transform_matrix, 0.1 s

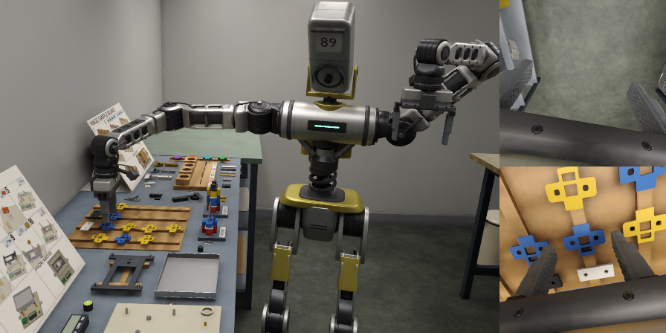R 364 -609 50, 0 1 -100, 98 22 0, 64. L 326 238 351, 0 0 -100, 0 100 0, 110. Base. Camera 1494 40 595, -94 -19 -29, -21 98 4
right matrix: -0.218 0.976 0.000 0.364 0.976 0.218 0.006 -0.609 0.006 0.001 -1.000 0.050; gripper: 0.064
left matrix: -1.000 0.000 0.001 0.326 0.000 1.000 0.000 0.238 -0.001 0.000 -1.000 0.351; gripper: 0.110
base: 0.000 0.000 0.000

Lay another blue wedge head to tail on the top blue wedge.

right matrix: -0.219 0.976 0.002 0.366 0.976 0.219 -0.003 -0.615 -0.003 0.001 -1.000 0.048
left matrix: -1.000 0.000 0.000 0.326 0.000 1.000 0.000 0.238 0.000 0.000 -1.000 0.351
